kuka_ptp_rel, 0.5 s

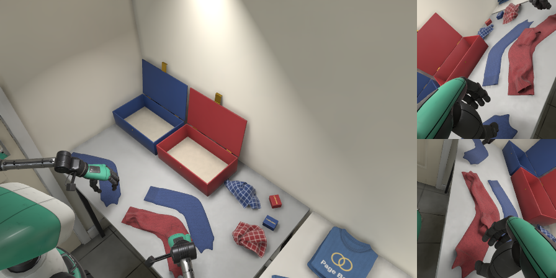R joints 60 70 -63 130 76 -59 -3, 392 -145 88, -5 -8 -100, 50 86 -10, 36, tips 15 21 124, 21 72 125, 4 73 125, -12 73 122, -28 74 109. L joints 116 99 -117 139 73 -49 13, 385 257 125, 1 1 -100, -86 52 -1, 40, tips 15 -20 124, 21 -75 126, 4 -75 125, -12 -75 122, -28 -77 109. Torso joints 229. Base. Camera 116 -561 1205, 50 47 -73, 67 -74 -1

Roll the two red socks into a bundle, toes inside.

R: PTP_REL {A1 -4.78, A2 7.77, A3 -0.56, A4 2.05, A5 1.98, A6 10.54, A7 -5.65}
R: GRIP(36.6)
L: GRIP(40.1)
